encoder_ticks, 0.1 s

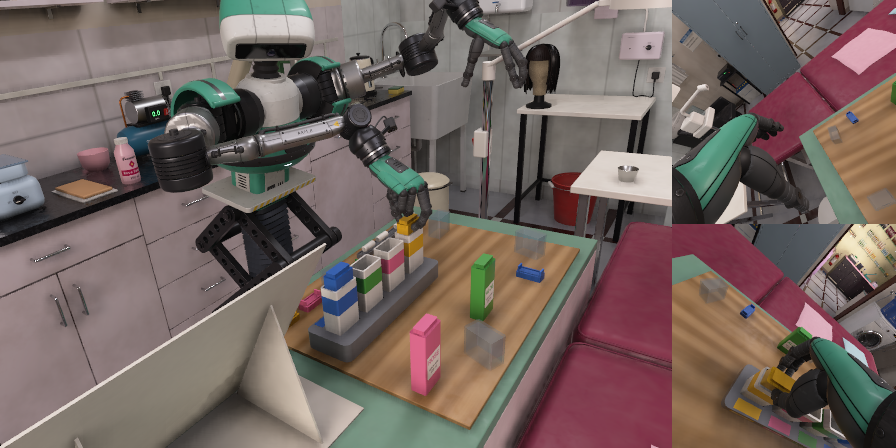R joints 98 51 -86 114 57 -76 66, 545 -140 145, 1 0 -100, 100 0 1, 21, tips 15 29 124, 23 65 125, 6 65 125, -10 42 56, -22 42 51. L joints 116 42 -73 89 75 -92 45, 584 168 365, 1 -1 -100, -100 0 -1, 96, tips 15 12 123, 21 -106 124, 4 -106 125, -13 -107 122, -28 -104 102. Torso joints 210. Base. Camera 997 -918 546, -58 71 -40, 79 60 -9
3167,2634,1065,3346,2693,1181,2800,21,15,29,124,23,65,125,6,65,125,-10,42,56,-22,42,51,3365,2525,1222,3066,2897,996,2560,96,15,12,123,21,-106,124,4,-106,125,-13,-107,122,-28,-104,102,210,0,0,2048

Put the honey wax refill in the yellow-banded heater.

3167,2633,1065,3345,2694,1180,2800,25,15,26,124,24,68,125,6,68,125,-10,41,56,-21,42,51,3365,2525,1222,3066,2897,996,2560,96,15,12,123,21,-106,124,4,-106,125,-13,-107,122,-28,-104,102,210,0,0,2048
